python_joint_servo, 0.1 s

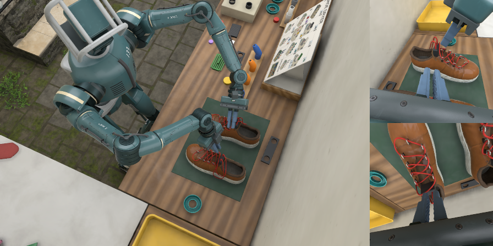R joints 107 17 -115 85 -95 67 -99, 580 -75 177, 40 -8 -91, 19 98 0, 9. L joints 112 23 -144 77 -149 -34 53, 595 46 184, 23 -82 -52, -96 -10 -27, 8. Torso joints 396. Base. Camera 676 -530 1392, -20 38 -90, 90 43 -2
right.servo_j([1.876, 0.299, -2.005, 1.478, -1.666, 1.172, -1.735])
right.gripper.move(0.009)
left.servo_j([1.946, 0.398, -2.516, 1.349, -2.609, -0.600, 0.930])
left.gripper.move(0.008)
torso.move(0.396)
base.move(0.000, 0.000, 0.000)

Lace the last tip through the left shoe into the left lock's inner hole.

right.servo_j([1.942, 0.351, -1.981, 1.576, -1.640, 1.221, -1.713])
right.gripper.move(0.010)
left.servo_j([2.042, 0.447, -2.550, 1.440, -2.616, -0.602, 0.949])
left.gripper.move(0.009)
